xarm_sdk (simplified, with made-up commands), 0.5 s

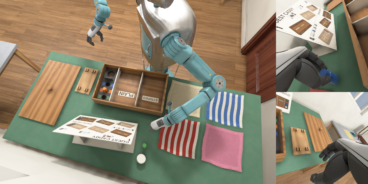R 455 -130 213, 0 0 -100, 100 9 0, 50, tips 15 15 124, 21 79 126, 4 79 126. L 289 543 81, 0 0 -100, -100 -1 0, 16, tips 15 -30 124, 21 -61 125, 4 -61 125. Base. Camera 415 665 1063, -10 -36 -93, -93 36 -4
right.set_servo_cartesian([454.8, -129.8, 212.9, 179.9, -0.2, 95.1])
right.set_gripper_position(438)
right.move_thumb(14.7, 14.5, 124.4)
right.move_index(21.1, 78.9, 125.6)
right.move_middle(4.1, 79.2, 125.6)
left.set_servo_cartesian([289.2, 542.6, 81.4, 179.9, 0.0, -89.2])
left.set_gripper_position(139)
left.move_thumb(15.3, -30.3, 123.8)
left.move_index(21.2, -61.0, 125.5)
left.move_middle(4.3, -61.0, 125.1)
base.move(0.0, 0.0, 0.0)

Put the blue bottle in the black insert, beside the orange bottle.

right.set_servo_cartesian([454.7, -129.6, 212.6, 179.9, -0.2, 95.1])
right.set_gripper_position(439)
right.move_thumb(14.9, 14.8, 124.4)
right.move_index(21.0, 79.1, 125.6)
right.move_middle(4.2, 79.2, 125.6)
left.set_servo_cartesian([291.7, 535.2, 130.2, 179.9, 0.0, -89.2])
left.set_gripper_position(6)
left.move_thumb(17.3, -52.3, 116.8)
left.move_index(20.2, -46.5, 119.9)
left.move_middle(4.0, -53.8, 122.8)
base.move(0.0, -0.1, 0.0)
